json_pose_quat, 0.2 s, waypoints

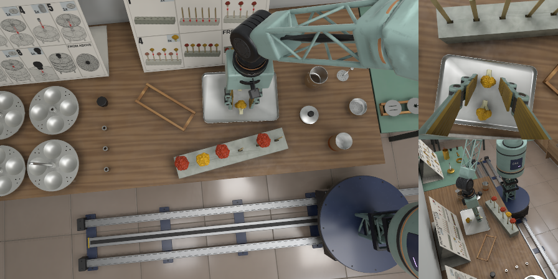R 658 -554 864, 1 18 -98, 100 -6 0, 58. Base. Camera 788 -314 1807, -1 -13 -99, -99 10 0
{"arm": {"position": [0.658, -0.554, 0.864], "rotation": [0.062, -0.726, -0.682, -0.064], "gripper": 0.058}, "base": [0.000, 0.000, 0.000]}

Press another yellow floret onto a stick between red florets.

{"arm": {"position": [0.657, -0.554, 0.859], "rotation": [0.059, -0.726, -0.682, -0.064]}}
